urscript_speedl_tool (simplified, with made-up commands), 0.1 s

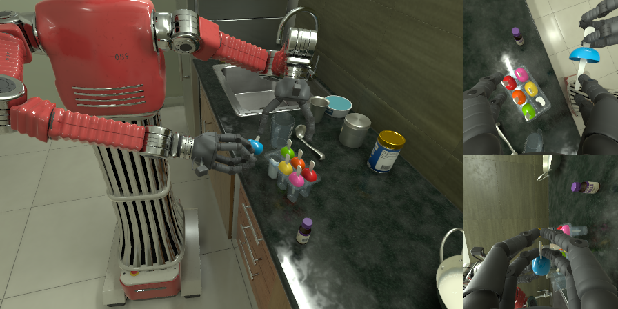R 62 495 570, 98 20 4, -20 98 -5, 0, tips 18 -7 146, 18 6 146, -18 8 146, -18 -8 147. L 164 483 666, -9 91 -40, -99 -4 14, 117, tips 18 67 147, 18 -66 147, -18 -66 147, -18 66 147. Camera 1591, 2 65 76, 100 -3 0

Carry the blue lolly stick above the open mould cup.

right: speedl(in_tool([-0.033, -0.027, -0.017, -0.06, -0.09, -0.67]), a=5)
right: rq_move(255)
right: set_thumb([0.000, 0.000, 0.000])
right: set_index([0.000, 0.000, 0.000])
right: set_middle([0.000, 0.000, 0.000])
right: set_ring([0.000, 0.000, 0.000])
left: speedl(in_tool([-0.001, -0.052, 0.037, 0.11, -0.22, -0.51]), a=5)
left: rq_move(7)
left: set_thumb([0.000, 0.000, 0.000])
left: set_index([0.000, 0.000, 0.000])
left: set_middle([0.000, 0.000, 0.000])
left: set_ring([0.000, 0.000, 0.000])
